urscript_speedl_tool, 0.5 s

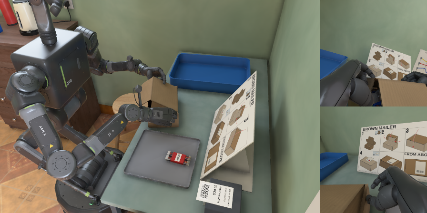R 9 737 835, 32 71 62, 94 -17 -29, 8, tips 16 31 125, 16 63 126, 6 44 74, -10 40 66, -21 39 60. L -42 710 1040, 24 37 -90, -91 41 -7, 18, tips 17 -26 123, 16 -74 125, 6 -43 71, -10 -40 64, -21 -39 57. Base. Camera 1617, -3 63 77, 100 5 0

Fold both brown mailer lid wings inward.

speedl(in_tool([0.000, 0.000, 0.001, 0.00, 0.00, 0.00]), a=5) # right
rq_move(232) # right
set_thumb([-0.002, -0.002, 0.000]) # right
set_index([0.000, 0.000, 0.000]) # right
set_middle([0.000, 0.000, 0.000]) # right
set_ring([0.000, 0.000, 0.000]) # right
set_little([0.000, 0.000, 0.000]) # right
speedl(in_tool([-0.001, 0.009, -0.016, -0.58, -0.08, -0.11]), a=5) # left
rq_move(153) # left
set_thumb([0.001, 0.014, 0.001]) # left
set_index([-0.001, -0.015, 0.001]) # left
set_middle([0.000, 0.000, 0.002]) # left
set_ring([0.000, 0.000, 0.000]) # left
set_little([0.000, 0.000, 0.002]) # left
set_base([0.000, 0.000, 0.000])
